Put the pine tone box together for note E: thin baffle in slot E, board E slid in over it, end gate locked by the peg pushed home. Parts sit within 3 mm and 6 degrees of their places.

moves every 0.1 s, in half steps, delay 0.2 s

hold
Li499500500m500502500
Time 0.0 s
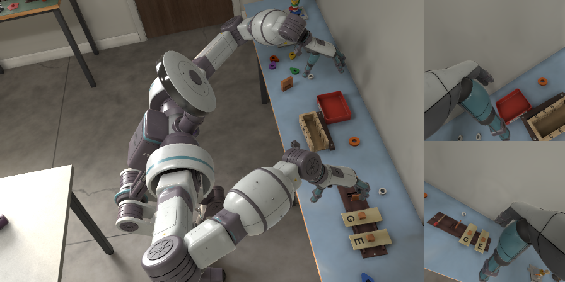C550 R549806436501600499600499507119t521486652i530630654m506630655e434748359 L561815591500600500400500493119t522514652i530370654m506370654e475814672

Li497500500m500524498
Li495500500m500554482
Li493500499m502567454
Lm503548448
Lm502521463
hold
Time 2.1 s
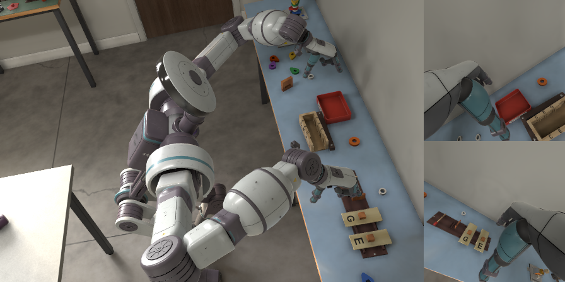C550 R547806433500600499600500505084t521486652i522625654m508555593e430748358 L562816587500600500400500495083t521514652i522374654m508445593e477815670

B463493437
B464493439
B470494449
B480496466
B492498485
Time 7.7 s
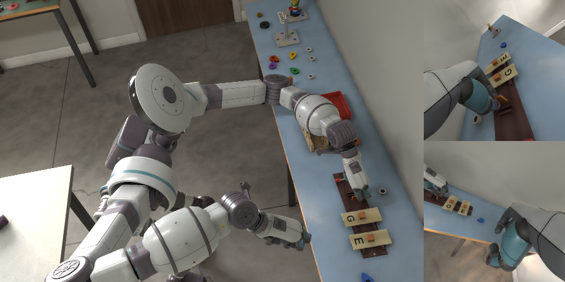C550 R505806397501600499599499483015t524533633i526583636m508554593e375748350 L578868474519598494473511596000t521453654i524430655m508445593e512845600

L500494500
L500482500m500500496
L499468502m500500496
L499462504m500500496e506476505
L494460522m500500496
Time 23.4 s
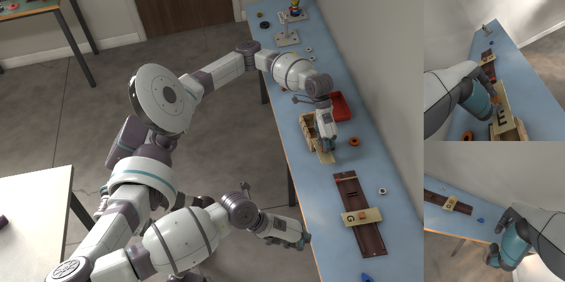C550 R505806397501600499599499483015t524533633i526583636m508554593e375748350 L554858527499600496473503596008t522462652i524423655m509444578e487829644

L499506510502500491500
L493508508503500481500
L488508508503500476500
L488508511503500476500
L490506518
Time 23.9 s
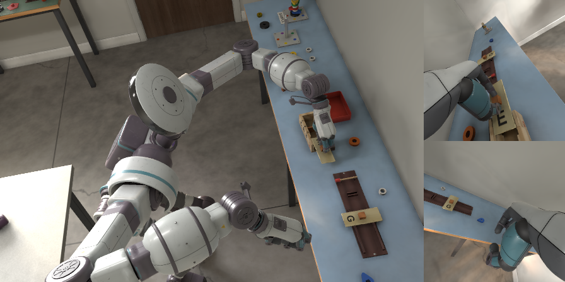C550 R505806397501600499599499483015t524533633i526583636m508554593e375748350 L554860530509600498473504596008t522462652i524423655m509444578e483829648

L492504525
L494500534500500500500
L493500544
L492500554
L491500562e454474537
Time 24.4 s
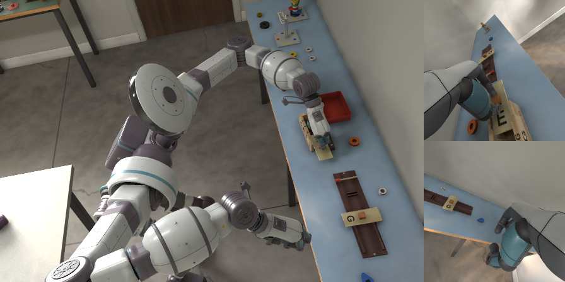C550 R505806397501600499599499483015t524533633i526583636m508554593e375748350 L552861537516599499473505596008t522462652i524423655m509444578e476827654

L492500567500502500500
L495500567t502490498i501509498
L497502567500504500500t501495499i500505499
L501500562500506500500t501496499i500504499
L501500554502506501500m500501501
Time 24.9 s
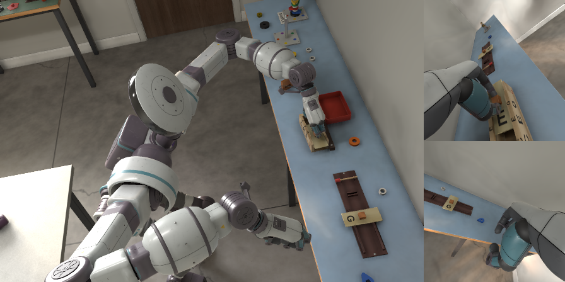C550 R505806397501600499599499483015t524533633i526583636m508554593e375748350 L550861553516599499475505597008t522462653i524423655m509444578e463822663

L501500541502504501500t500495499
L502502528t501493498i501507498
L503502518t500495499i500504499
hold
hold
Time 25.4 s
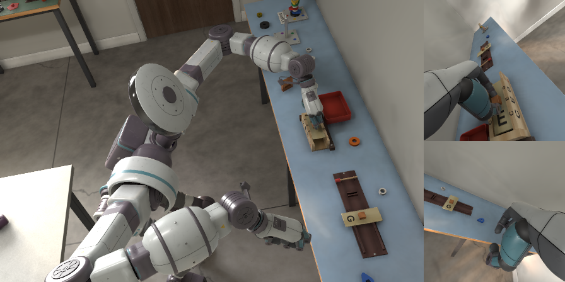C550 R505806397501600499599499483015t524533633i526583636m508554593e375748350 L550861563516599498478505597008t522462653i524423655m509445579e457819666

Lt501493498i501506498
Lt501495499i501504499
Lt501494499i501505499
L499500502t500497499i500503499
L499500504t499500500i499500500
L498500506t500501500
L499500504i500500499
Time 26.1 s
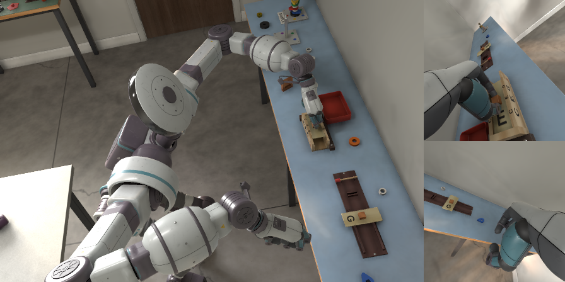C550 R505806397501600499599499483015t524533633i526583636m508554593e375748350 L550861563516599499478505597008t521462653i523422655m509445579e457819666

Lt500502500i500500499
Lt500502500
L502494501t500506500i499496500m500500501
L500482500t500509500i499492500m500501506
L497470497i499491500m500502509
